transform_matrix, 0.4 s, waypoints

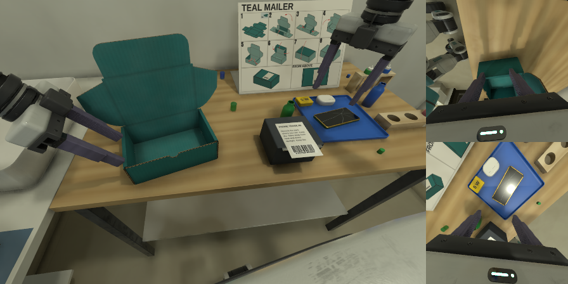R 448 -466 132, 0 1 -100, -92 -39 0, 91. L 462 117 83, 4 -50 -87, 100 8 0, 70. Base. Head -17 49. Camera 144 -23 402, 63 -19 -75, -29 -96 0
right matrix: 0.388 -0.922 -0.003 0.448 -0.922 -0.388 0.006 -0.466 -0.007 0.001 -1.000 0.132; gripper: 0.091
left matrix: -0.070 0.997 0.037 0.462 0.863 0.079 -0.498 0.117 -0.500 -0.003 -0.866 0.083; gripper: 0.070
base: 0.000 0.000 0.000
head: -0.299 0.851

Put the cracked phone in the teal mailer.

right matrix: 0.070 -0.998 -0.006 0.455 -0.998 -0.070 0.006 -0.539 -0.006 0.005 -1.000 0.096
left matrix: -0.067 0.997 0.038 0.462 0.869 0.077 -0.488 0.117 -0.490 0.000 -0.872 0.077
